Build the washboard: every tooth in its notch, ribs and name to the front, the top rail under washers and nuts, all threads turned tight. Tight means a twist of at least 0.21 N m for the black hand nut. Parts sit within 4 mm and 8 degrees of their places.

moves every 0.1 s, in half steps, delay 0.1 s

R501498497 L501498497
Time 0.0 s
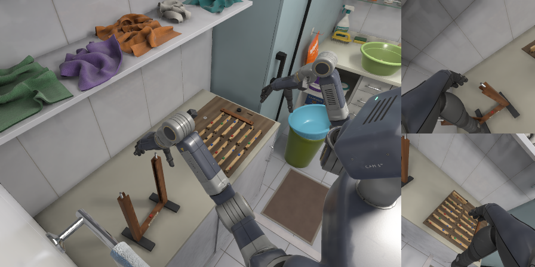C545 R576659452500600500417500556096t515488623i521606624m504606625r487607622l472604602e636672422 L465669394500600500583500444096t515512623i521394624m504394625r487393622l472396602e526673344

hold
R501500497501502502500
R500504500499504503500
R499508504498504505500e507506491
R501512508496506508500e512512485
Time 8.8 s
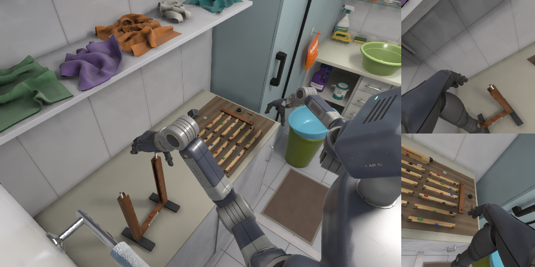C545 R599724506496600495449502586096t515488623i523606624m506606625r490540566l479539560e645675414 L465659387494599514585512449096t515512623i521394624m504394625r487393622l472396602e527674343

L501422440529490511500
L501420440529490511500
L501420440529490511500
L501422440530490512500e496470512
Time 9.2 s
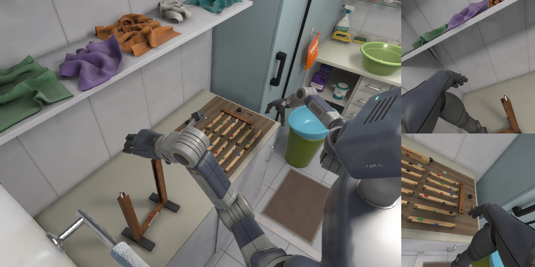C545 R599724506496600495449502586096t515488623i523606624m506606625r490540566l479539559e645675414 L465641375484592535586530460096t515512623i521394624m504394625r487393622l472396602e526672344

L500422441532490512500
L501422440531492510500
L501428444527492509500
L501442455522492509500
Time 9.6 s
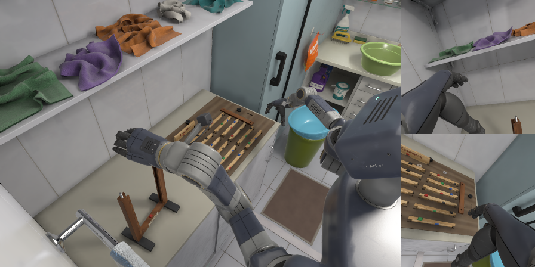C545 R599724506496600495449502586096t515488623i523606624m506606625r490540566l479539559e645675414 L465623364474580555585546475096t515512623i521394624m504394625r487393622l472396602e524664347

L502460470515494507500
L501482485507498502500
L500496494502500499500
hold
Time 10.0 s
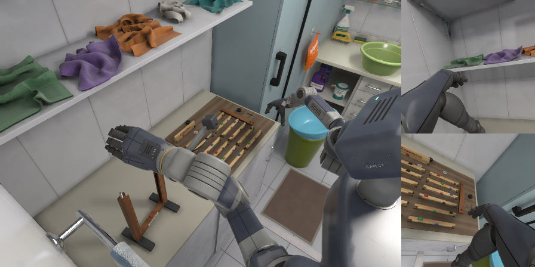C545 R599723506496600495449502586096t515488623i523606624m506606625r490540566l479539559e645675414 L464614358468571562584552484096t515512623i521394624m504394625r487393622l472396602e522660348

hold
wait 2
L502498493
hold
hold
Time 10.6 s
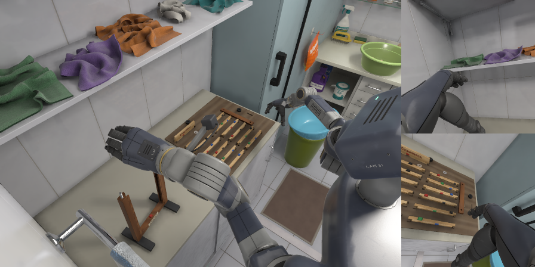C545 R599723506496600495449502586096t515488623i523606624m506606625r490540566l479539559e645675414 L464614357468571562584552484096t515512623i521394624m504394625r487393622l472396602e521659348

L501500496
hold
B500499501
B499494507
B497484519
B495473533
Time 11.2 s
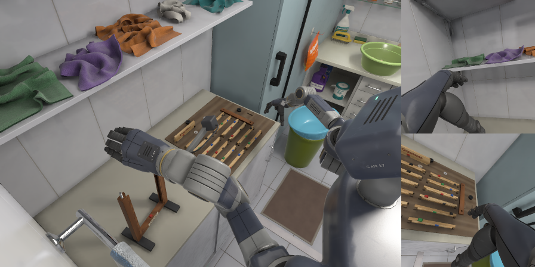C545 R597723507496600496447502585096t515488623i523606624m506606625r490540566l479539559e645675415 L464614356467571562584552486096t515512623i521394624m504394625r487393622l472396602e522659348

B494463544
B493455552
B492449558
B492447561
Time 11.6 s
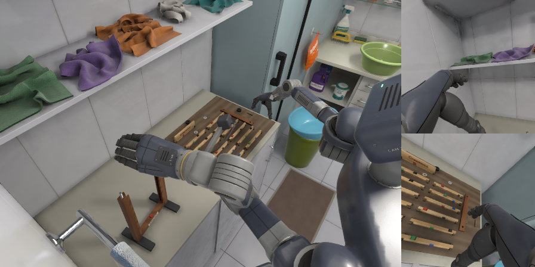C545 R581723519496600495436502577096t515488623i523606624m506606625r490540566l479539559e641675433 L472614351458571557586552498096t515512623i521394624m504394625r487393622l472396602e528659351

B493449561
B493453557
B494458550
B495466540
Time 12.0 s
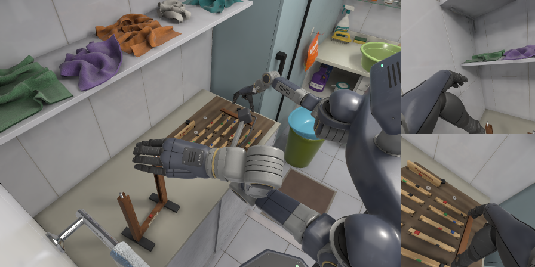C545 R558724532498600494423502564096t515488623i523606624m506606625r490540566l479539559e633674458 L481614348449571548585552513096t515512623i521394624m504394625r487393622l472396602e536659357

B496476528
B497488515
hold
hold
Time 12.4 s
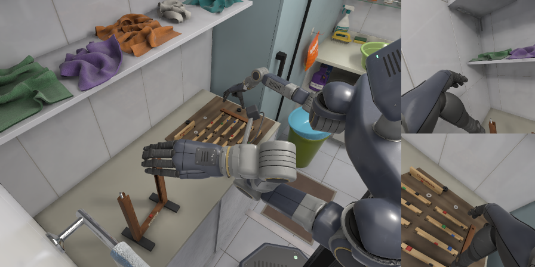C545 R548724536498600494419502558096t515488623i523606624m506606625r490540566l479539559e627674470 L485614347445571544583552519096t515512623i521394624m504394625r487393622l472396602e540659360

hold
hold
hold
hold
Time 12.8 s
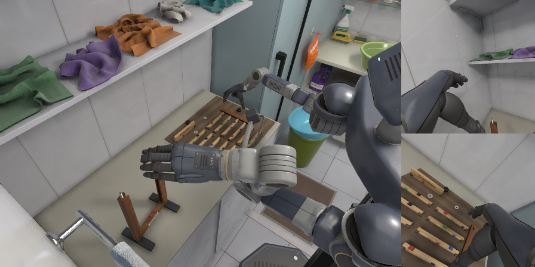C545 R548723535498600494419502558096t515488623i523606624m506606625r490540566l479539559e627675470 L484614345446571544583552519096t515512623i521394624m504394625r487393622l472396602e540659360

hold
hold
hold
hold
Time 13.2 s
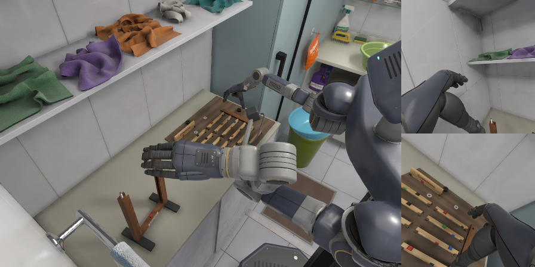C545 R548723536498600494419502558096t515488623i523606624m506606625r490540566l479539559e627675470 L484614346446571544583552519096t515512623i521394624m504394625r487393622l472396602e540659360

R502502499 L502504499
R502516499e496516501 L502516499e503518501
R501532497e498534501 L504532499e500534500
R501544497e498544501 L503544497e500546500
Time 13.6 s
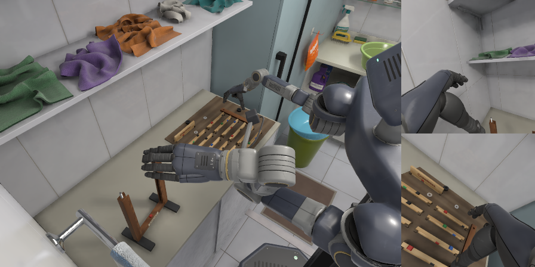C545 R548725536498600494419502558096t515488623i523606624m506606625r490540566l479539559e627676470 L484616346446571544583552519096t515512623i521394624m504394625r487393622l472396602e541661360

R501548497e496546499 L501550496e504552499
R501544497e496544499 L501546496e504548499
R501538497e498540501 L503540497e502542499
R501538497e498540501 L503538497e500542500
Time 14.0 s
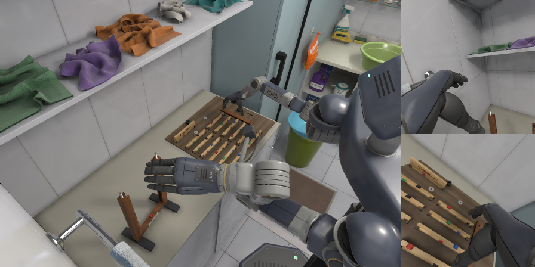C545 R548737536498600494419502558096t515488623i523606624m506606625r490540566l479539559e626686470 L484627346446571544583552519096t515512623i521394624m504394625r487393622l472396602e541672360

R503530497e499538503 L503532497e498534501
R501516497e501526504 L503518497e496520501
hold
hold
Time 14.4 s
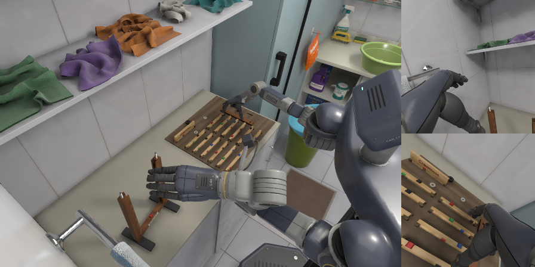C545 R548743536498600494419502558096t515488623i523606624m506606625r490540566l479539559e627694470 L484633346446571544583552519096t515512623i521394624m504394625r487393622l472396602e540679360

hold
R503500497
Rt500501500i501498501m500499500
R498512490502502499500t500509501i501488501m500491500
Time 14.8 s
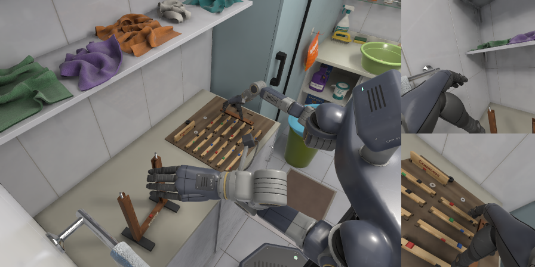C545 R548743535498600494419502558096t515488623i523606624m506606625r490540566l479539559e627694470 L484633346446571544583552519096t515512623i521394624m504394625r487393622l472396602e540678360

R494532477506504498500t500512501i500486501m500488500 L501500497
R492544467508504497500t500514501i500488500m500488500
R491546465508504497500t500510501i500490500m500488500
R495534474506502498500t500507500i500489500m500488500
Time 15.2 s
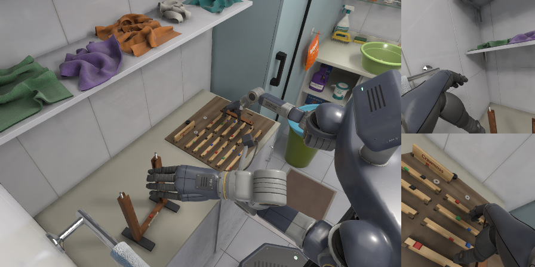C545 R547750531499600498420501560076t515501624i524590626m506594625r490540566l479539559e628698467 L484633346446571544583552519096t515512623i521394624m504394625r487393622l472396602e540679360

Rt500504500i500489500m500488500
R501500496t500507500i500489500m500488500
R501498497t500510500i500495500m500490500
Rt500510500i500495500m500495500
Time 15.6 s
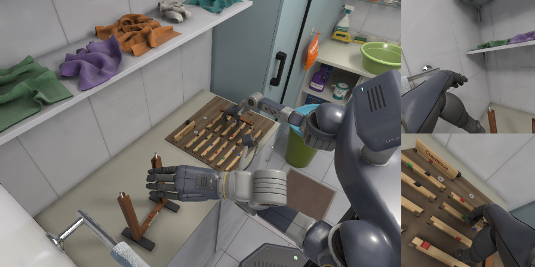C545 R546753529500600500421500561053t515509625i524577626m506578625r490540566l479539559e628701465 L484633346446571544583552519096t515512623i521394624m504394625r487393622l472396602e540679360

Rt500509500m500497500
Rt500506499i500493499m500495499r500501499l500500499
Rt500502500i500499500m500499500r500501500l500501500
Rt500507499i500497499m500497499
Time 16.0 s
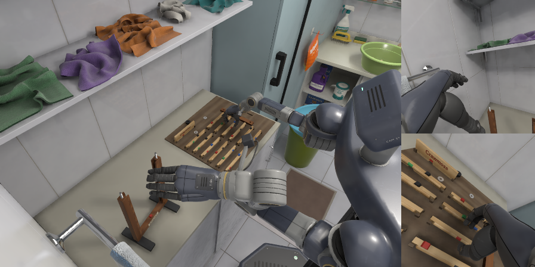C545 R546753529500600500421500561037t515520624i524571625m506572625r490540565l479539559e628701465 L484633346446571544583552519096t515512623i521394624m504394625r487393622l472396602e540679360

Rt500501500i500503500m500502500r500500501l500500501
Ri500502500
hold
hold
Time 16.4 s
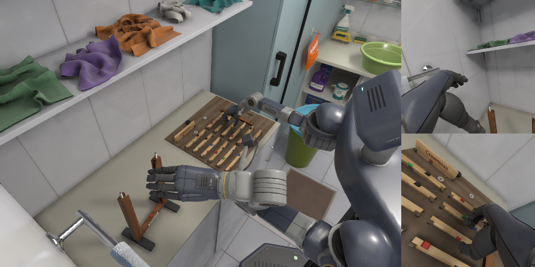C545 R546753529500600500421500561036t515522624i524573625m506573625r490540566l479539560e628701465 L484633346446571544583552519096t515512623i521394624m504394625r487393622l472396602e540679360

Rt500499500
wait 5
R503496497
hold
R503498497
hold
hold
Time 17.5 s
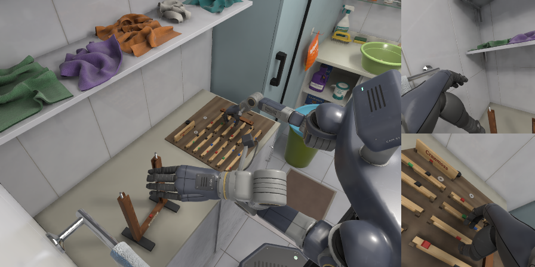C545 R546753528500600500421500561038t515521624i524573625m506574625r490540566l478539560e628701465 L484633346446571544583552519096t515512623i521394624m504394625r487393622l472396602e540679360

R501500497
R499512498t500503500i500499500m500499500
R500526500503502501500t501514498i499494499m500494499r500500498l500500498
R500530500t500502500i500499500m500499500r500500499l501500500
R499528498500500500500t501512497i499493499m500494499r500500498l501500498
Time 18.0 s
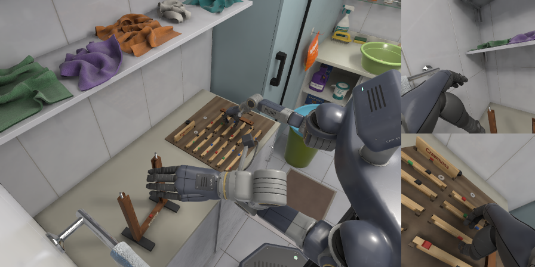C545 R546756529500600500421500561032t515525624i524571625m506572625r490540566l478539560e628702464 L484633346446571544583552519096t515512623i521394624m504394625r487393622l472396602e540679360

R499520498t500496501i500500501m500499501r500500501l500500501e494500502
R501514497t500505499i500498500m500497500r500501500l500500499
R501508497t499493502i501502501m500501501r500500501l500500501
R501508497
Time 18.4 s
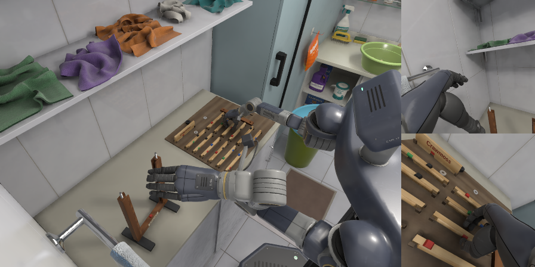C545 R546761529500600500421500561024t516529623i523568625m506568625r490540565l479539559e627703464 L484633346446571544583552519096t515512623i521394624m504394625r487393622l472396602e540679360

R502504499
R501504497
R503504497
Ri500501500
Rt500497500
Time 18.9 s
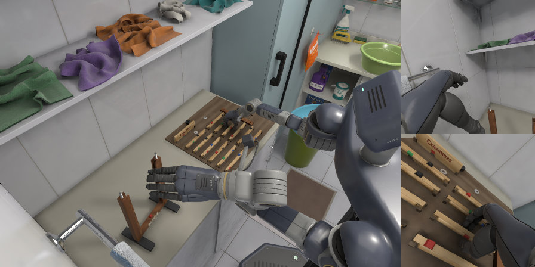C545 R546763529500600500421500561028t515526624i524569626m506569625r490540566l479539559e626704463 L484633346446571544583552519096t515512623i521394624m504394625r487393622l472396602e540679360

hold
Rt500503500i500495500m500496500
R503496497m500495500
R503490497i500494500m500495500
R502490499t500504500i500494500m500495500
Rt500504500i500494500m500495500
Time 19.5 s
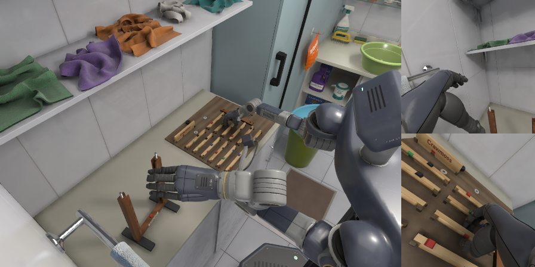C545 R546762529500600500421500561021t515528624i524564626m506564625r490540566l479539559e627704463 L484633346446571544583552519096t515512623i521394624m504394625r487393622l472396602e540679360

R501496497i500494500m500495500
Rt500504500i500494500m500495500
Rt500499500i500497500m500495500
Rt500501500i499497499m500499500
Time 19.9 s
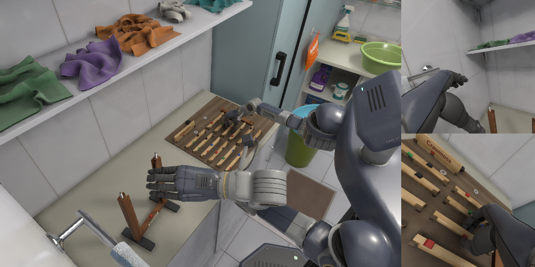C545 R546762529500600500421500561013t515531624i524559626m506559626r490540566l479539559e627703463 L484633346446571544583552519096t515512623i521394624m504394625r487393622l472396602e540679360

Rt501506498i499496498m500498498l500500499
Rt501511497i499494498m500497498r500500497l500500497
Rt501513496i499494498m500495497l501500497
Rr500500497
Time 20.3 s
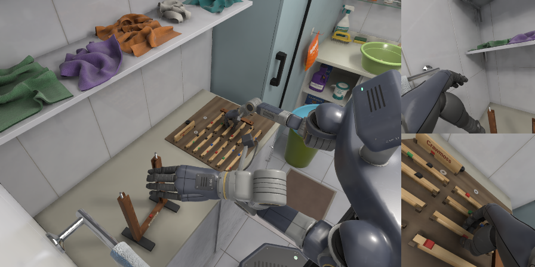C545 R546762529500600500421500561011t515532624i524557626m506558625r490540565l478539558e627703464 L484633346446571544583552519096t515512623i521394624m504394625r487393622l472396602e540679360

R501496497i498493498r500500497l501501498
R501490497l501501498
R498472494t501511497r500500497l500500498
R494454489r500500497l500500498
